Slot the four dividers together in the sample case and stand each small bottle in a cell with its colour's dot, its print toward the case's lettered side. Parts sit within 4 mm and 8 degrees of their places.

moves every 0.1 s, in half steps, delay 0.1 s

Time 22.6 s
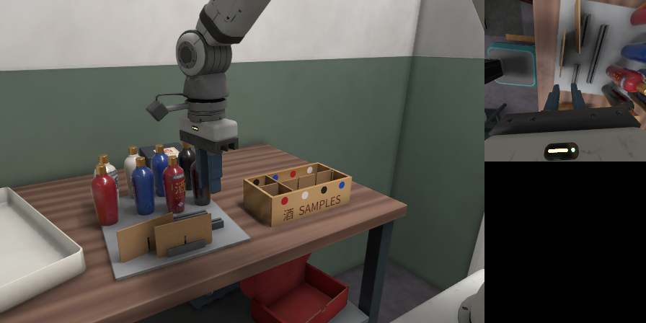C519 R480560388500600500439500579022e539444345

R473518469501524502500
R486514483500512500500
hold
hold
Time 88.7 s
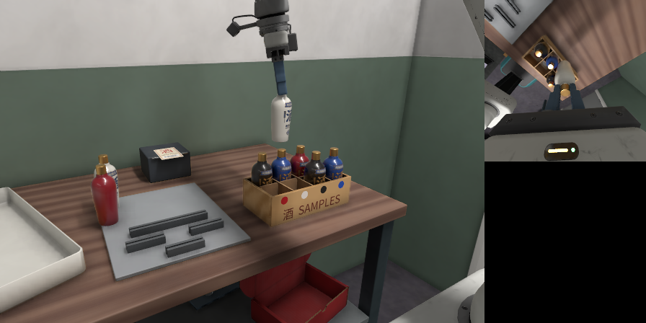C519 R522524444516599498512500599018e552448364

R595488509501550497500
R578502506499538498500
R550514505500524500500
R526520502500514500500
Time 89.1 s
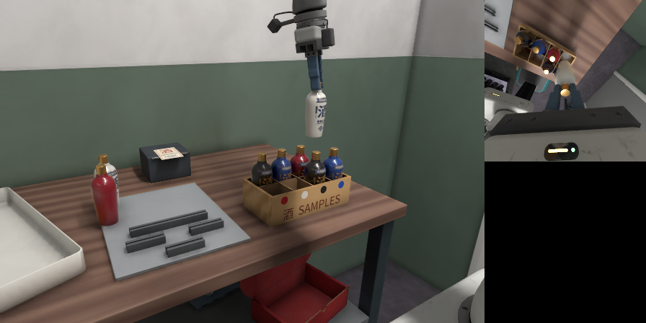C519 R541522445515599492545500589018e560446364

R508514499
R500504500500502500500
hold
hold
R500514500
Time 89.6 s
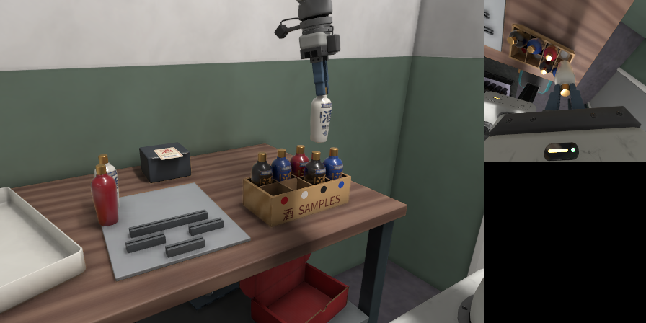C519 R543525445515599491549500587018e562446365

R500532500502500499500
R499554498
R499568498
R500574500
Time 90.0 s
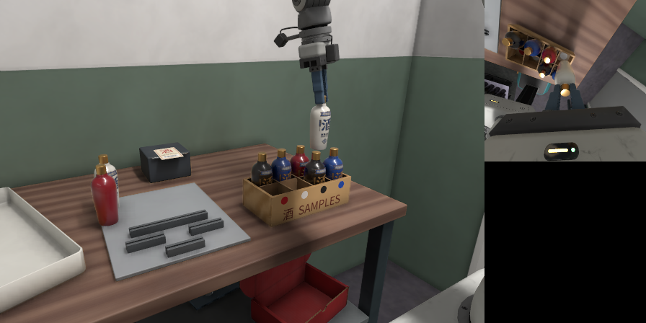C519 R543532446515599492549499587018e561447366

R500570500
R501564497
R501556497
R500548500
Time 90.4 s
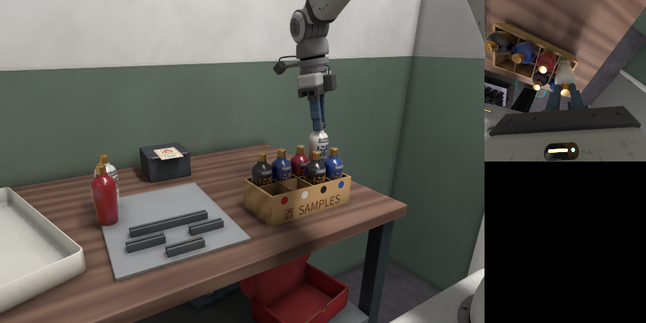C519 R543547446515599492549499587018e560450371

R500540500
R500530500
R501522497
R500512500
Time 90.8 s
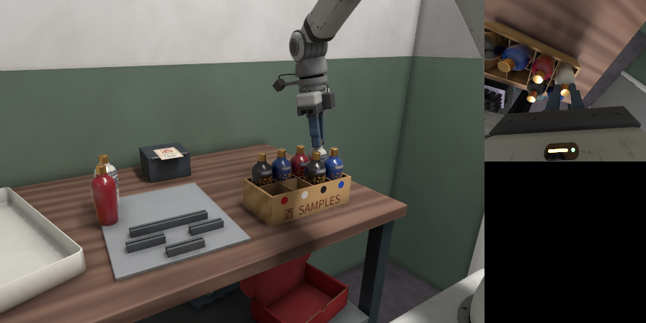C519 R543557446515599492549499587018e559452374

R500506500500500500522
hold
hold
hold
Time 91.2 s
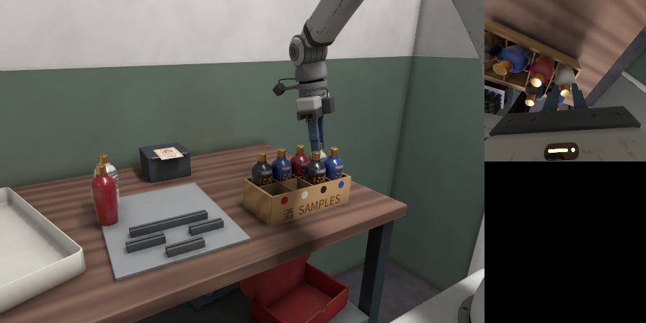C519 R543559446515599492549500587030e558453375

hold
hold
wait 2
R500480500
R497458499
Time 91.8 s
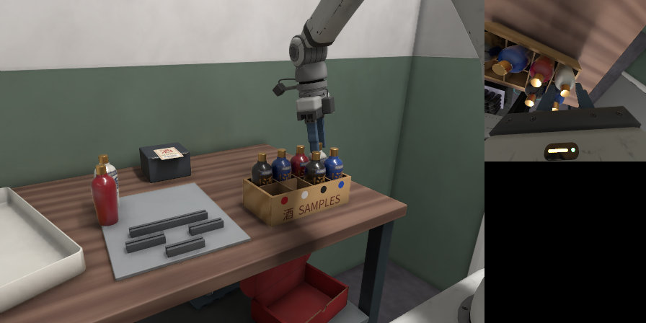C519 R543559445515599492549500587040e558453375

R483438493
R462432485
R431444476500496500500
R410464468501492502500
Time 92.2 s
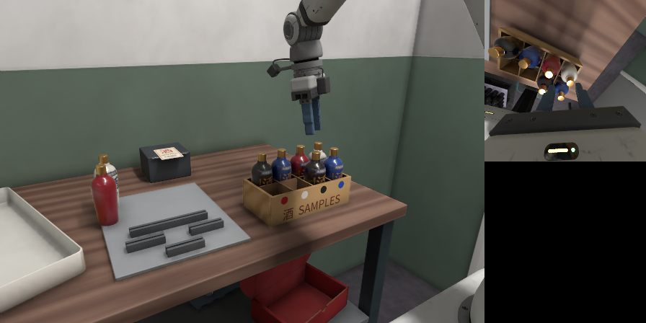C519 R537546444515599493549499587040e558450370

R398484466501490504500
R396494464501488504500
R395500462501484504500
R395502462502482506500
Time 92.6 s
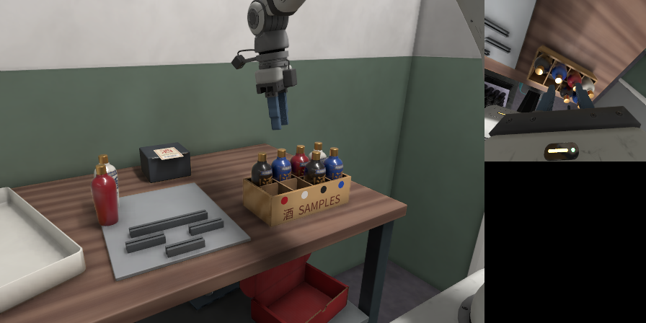C519 R515542436514599495541499591040e551449365

R395500462500482506500
R396500464500482506500
R396502464502480506500
R395502462502480508500
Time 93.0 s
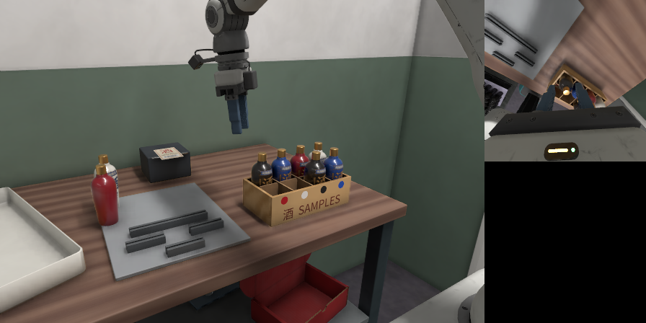C519 R493543428510599497528500596040e542451363

R395500462501480508500
R396502464501480508500
R396502464500482506500
R397502462500482506500
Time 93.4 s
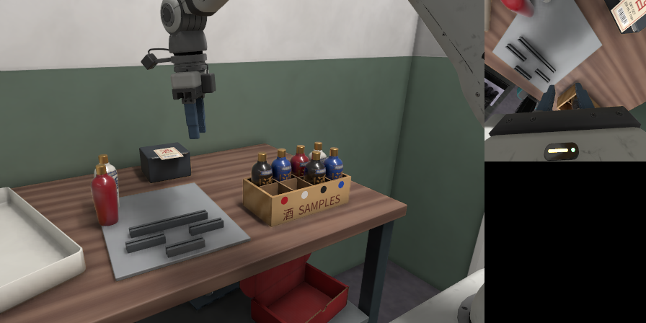C519 R470543420506600499513500599040e532454360

R395500462500482506500
R396500464500482506500
R396502464500484506500
R398506464500486506500
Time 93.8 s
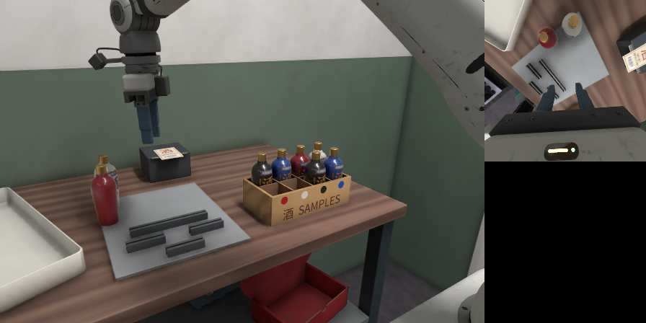C519 R448543412502600500500500600040e521461359

R407508467499490504500
R421512471501492502500
R445516480501496502500
R467518490
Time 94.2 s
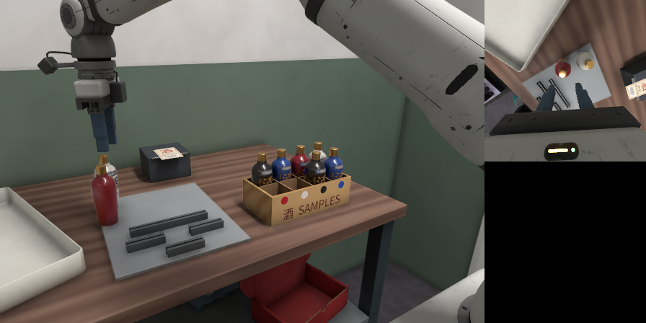C519 R429545406500600500493500600040e509472358

R486510496
hold
hold
hold
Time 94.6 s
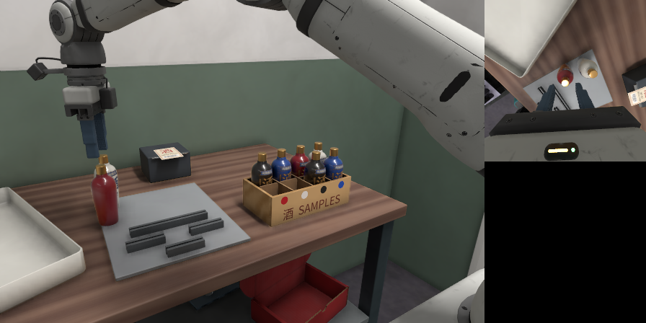C519 R426547405499600500493500600040e506476358

hold
hold
R502514499
R500530500
R500540500
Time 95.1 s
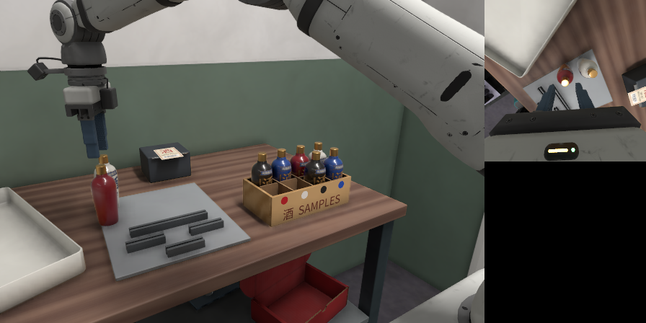C519 R426548405499600500493500600040e506475358

R500540500
R502534499
R500524500
R500512500
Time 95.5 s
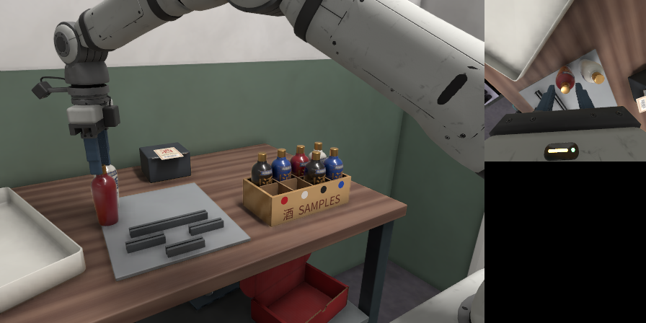C519 R426556405499600500493500600040e505477359

hold
hold
R500498500500500500460
R500500500
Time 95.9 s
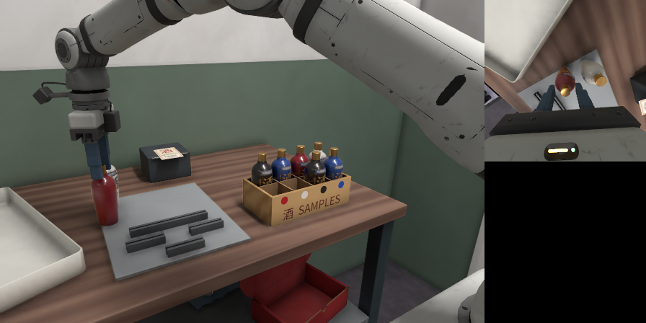C519 R426558405499600500493500600040e504478359

hold
hold
hold
hold
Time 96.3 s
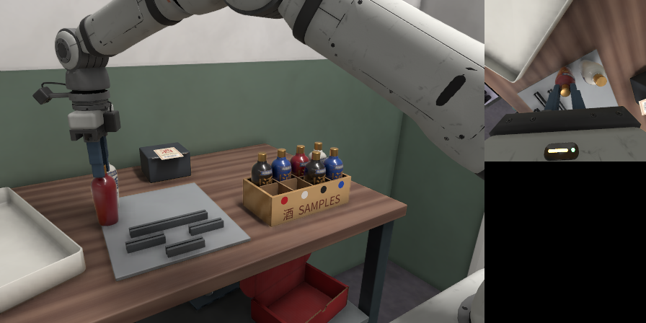C519 R426558405499600500493500600020e504478359

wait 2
R500480500500496500500
R506460500500488500500
R535446503500472500500
R567444506500454500500
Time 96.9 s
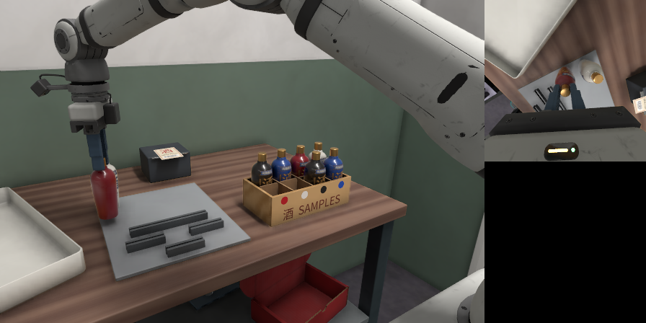C519 R427553405499600500486500599020e505477359

R591446508500434500500
R602454509500422500500
R606462510500412500500
R607464512499404498500
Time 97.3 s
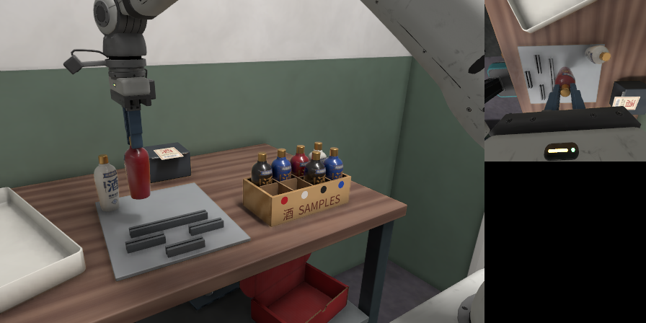C519 R447543407499600500440499580020e519461356

R606464510499400498500
R604464510499398498500
R604464510500396500500
R604464510500398500500
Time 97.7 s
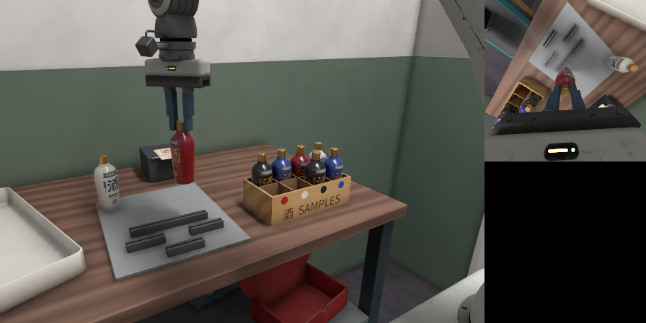C519 R470536409499600500402499518020e535449352

R606466510500400500500
R607466512501402497500
R607466512501410497500
R604466510500420500500
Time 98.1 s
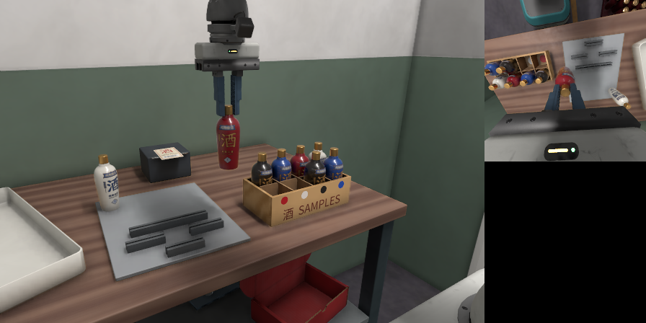C519 R492529411499600500414499448020e549441346

R594474510500434500500
R580484508501450497500
R557496507501468497500
R533504506500480500500
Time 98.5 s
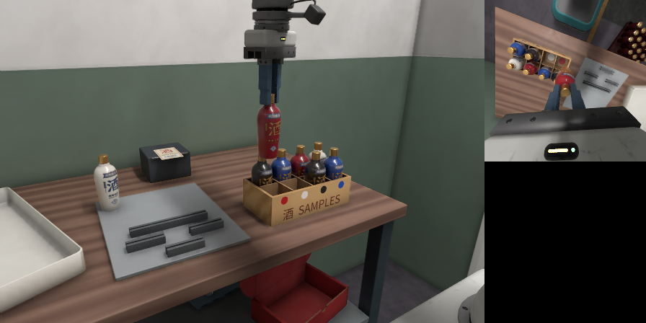C519 R511525413499600500445500417020e560436341

R516506503
hold
hold
hold
R500514500
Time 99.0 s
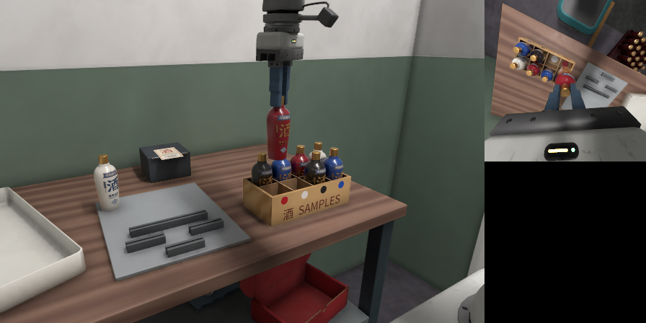C519 R514526413499600500450499414020e562436340

R500532500500498500500
R498554501
R498568501
R499574498
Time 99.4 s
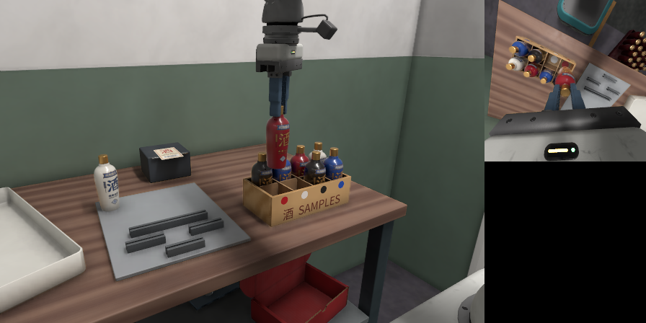C519 R514532414499600500450500413020e560437342

R501572497
R502564499
R500556500
R500546500
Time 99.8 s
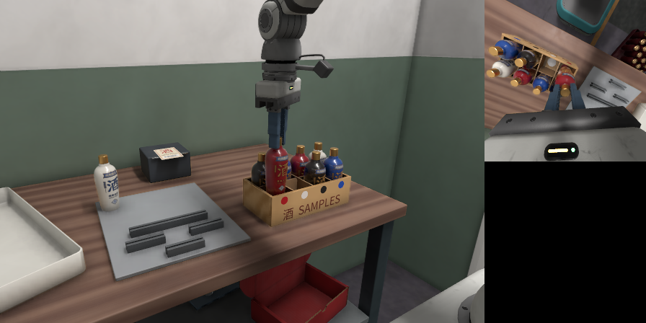C519 R514548414499600500450500413020e557439348

R499540498
R501532497
R502522499
R500510500
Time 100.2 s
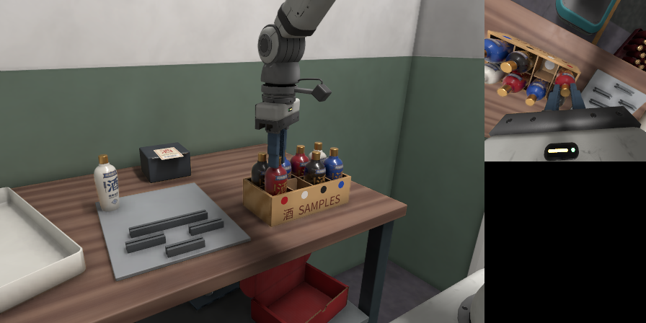C519 R514558413499600500450500413020e554441352

R500506500500498500520
hold
hold
hold
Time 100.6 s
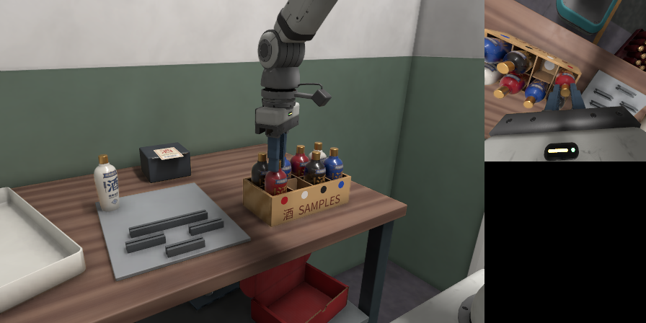C519 R514559414499600500451500413020e553442353

hold
hold
hold
hold
R500480500
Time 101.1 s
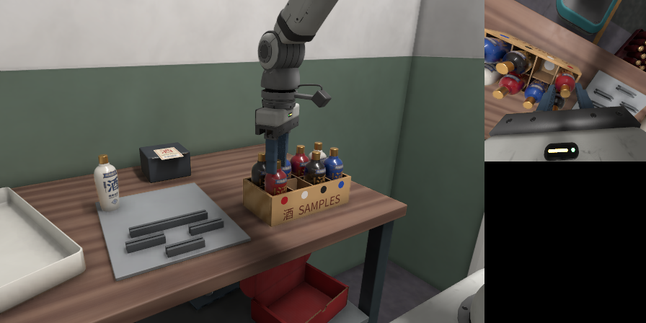C519 R514559414499600500451500413040e553442353

R496458499
R471444501
R441442505
R412458507501500502500
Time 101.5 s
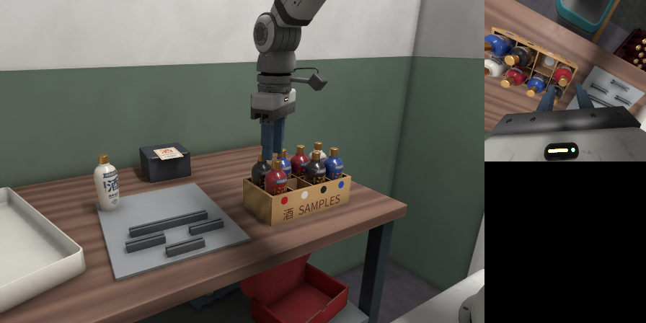C519 R510550414499600500451500413040e554440350

R396476509501500504500
R387488509502498506500
R385494508504496507500
R387496507504496507500
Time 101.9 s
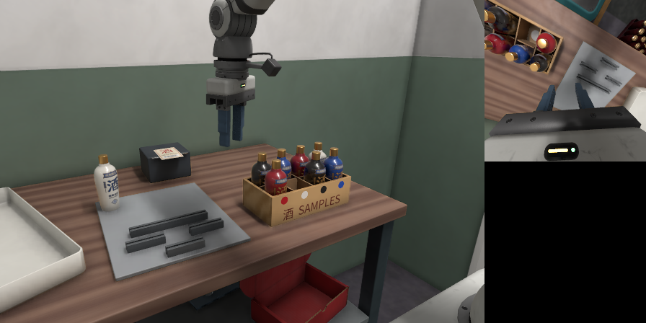C519 R488545416496600501452499412040e546444352

R387496507504498507500
R385498510502498508500
R385498510503498510500
R387496509505496509500
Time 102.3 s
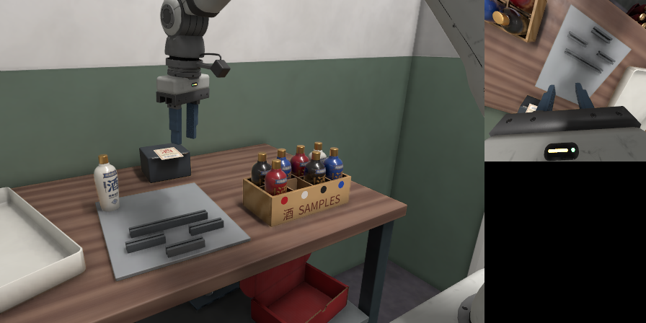C519 R463544417491600504454499411040e534451357

R387494507505496509500
R385496508502498508500
R387500509502498508500
R397504508
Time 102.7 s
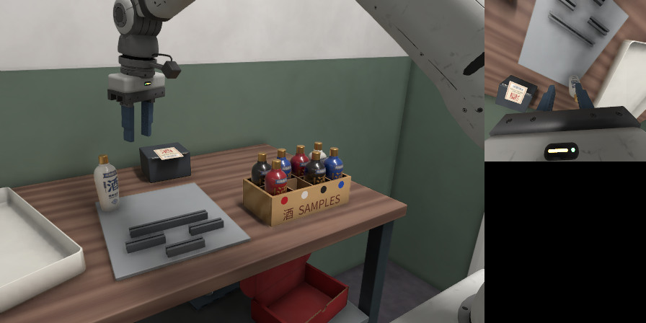C519 R439543419486599506456499410040e520462360

R411506506503498503500
R439512505
R463516503501500502500
R484510501
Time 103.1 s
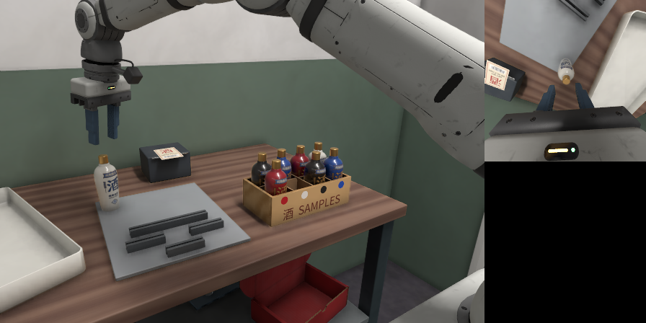C519 R422546420484599507457500410040e508477364

hold
hold
hold
hold
hold
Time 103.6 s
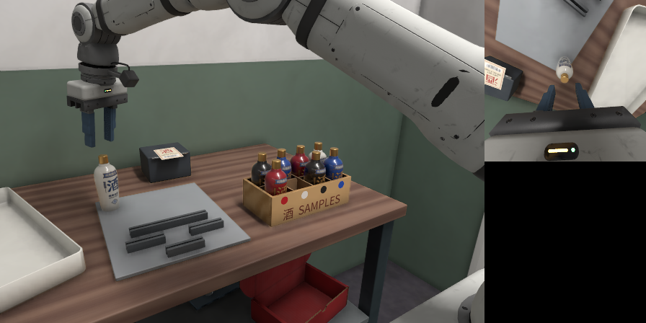C519 R421546420484598507457500410040e507480364

R501514502
R501530502
R500540500
R500538500
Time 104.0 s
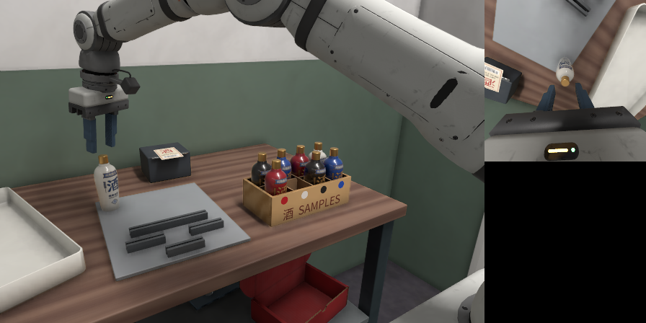C519 R421551421484598507457499410040e506480365

R501532497
R502524499
R500514500
hold
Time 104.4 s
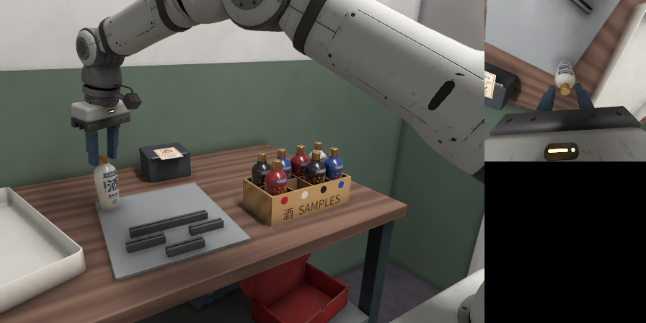C519 R421557421484598507457500410040e506482365

hold
R502498499500500500460
hold
R500500500
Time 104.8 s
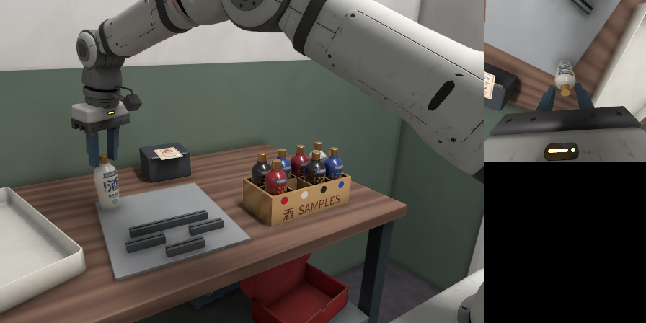C519 R421557421484598507457500410036e505482365

hold
hold
hold
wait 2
R500480500
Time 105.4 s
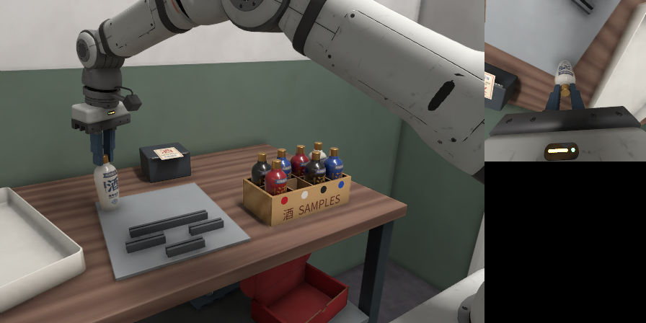C519 R421557421484598507457500410018e505482365

R506462498
R532446500501502502500
R563442501501504502500
R586444499500506500500
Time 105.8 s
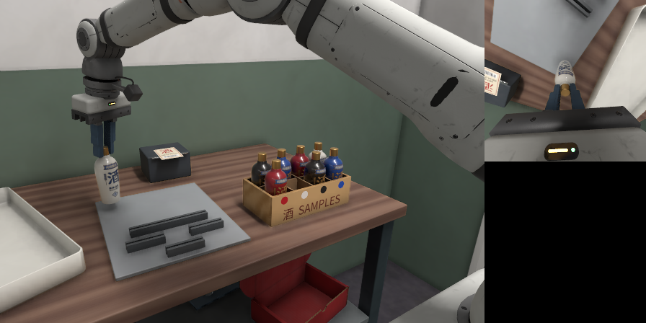C519 R423551421484598507456500410018e508477364

R596454498499510498500
R601460499500512500500
R605462500500512500500
R605462500499514498500
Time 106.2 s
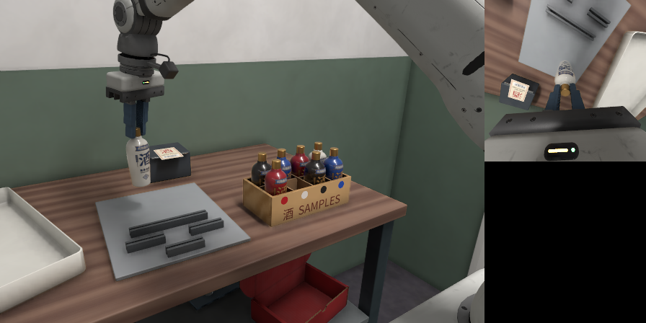C519 R443542421484598509450499413018e523460360

R603464500499514498500
R603464500499514498500
R603464500500516500500
R603464500500516500500
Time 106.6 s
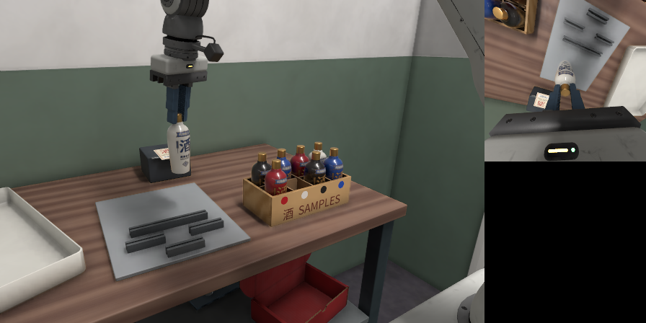C519 R465534421485598510442499419018e538448354

R603464500499516498500
R603462500499516498500
R603464500499514498500
R603464500500512500500
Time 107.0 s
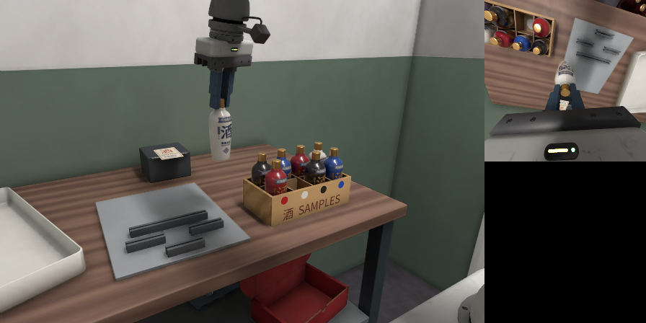C519 R487527421486598512432499426018e552440346

R603464500500512500500
R603470500501512497500
R601478501501508497500
R591500502500504500500
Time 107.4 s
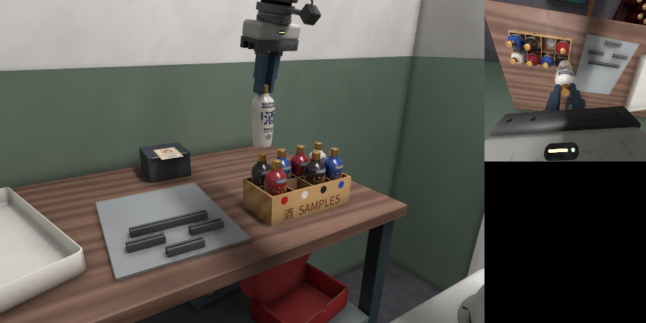C519 R510520421488598513426500433018e564435338

R574520501500502500500
R544530500
R516528499
R504518501
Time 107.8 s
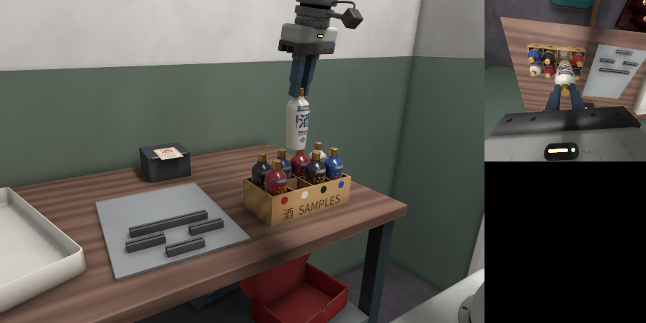C519 R525523421488598514424500434018e569434334

hold
hold
hold
hold
R500514500
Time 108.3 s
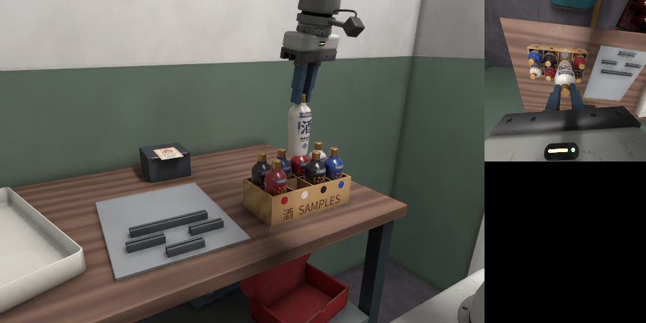C519 R526525421488598514425500434018e569434334

R499532498
R499554498
R499568498
R500574500
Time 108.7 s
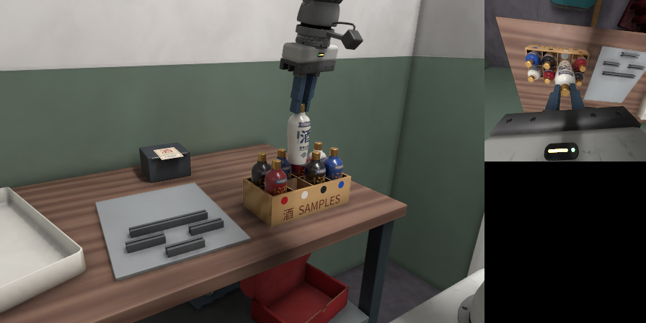C519 R526532421488598514425500434018e567434337

R500570500
R500562500
R501556497
R502548499
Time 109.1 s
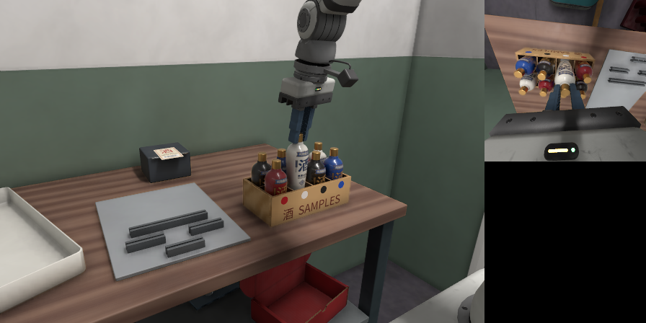C519 R526548421488598514424500435018e564437344

R502540499
R500530500
R499522498
R499512498
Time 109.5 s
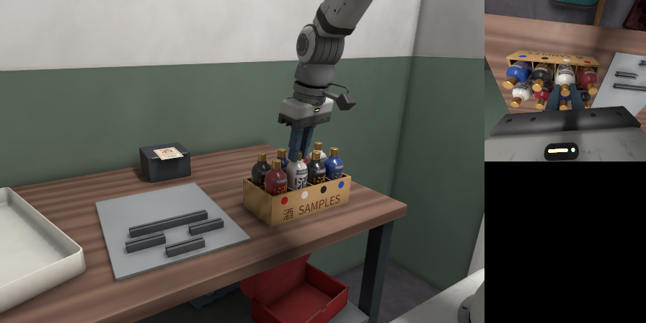C519 R526557421488598514424500435018e562439349

R500506500500500500522
hold
hold
hold
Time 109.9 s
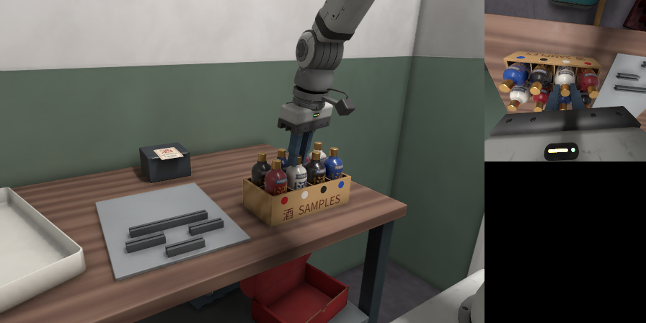C519 R526559421488598514424500434023e561439350

hold
hold
hold
hold
R500484500
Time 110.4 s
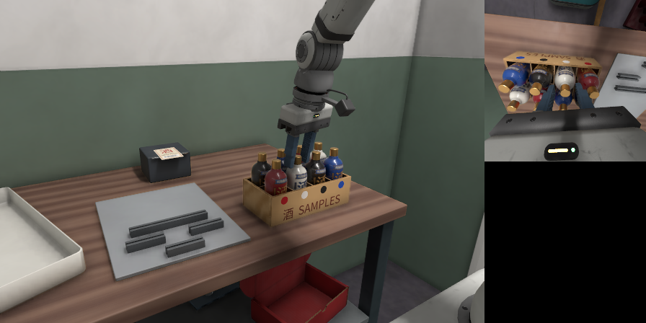C519 R526559421488598514424500435040e561439350

R500464500
R502440499
R501422497
R504412492499500498500
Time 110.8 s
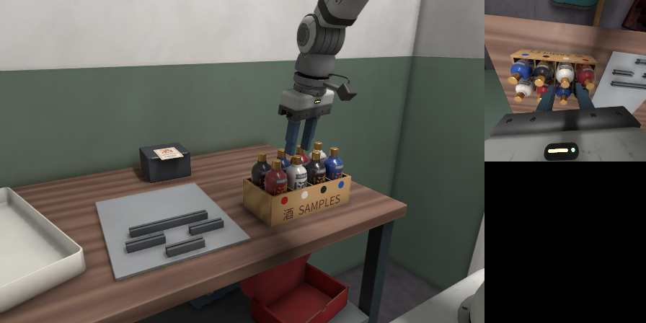C519 R526550421488598514424500435040e563437346

R507414483497500497500
R515420470495500497500
R524430457494500496500
R527446447494500494500
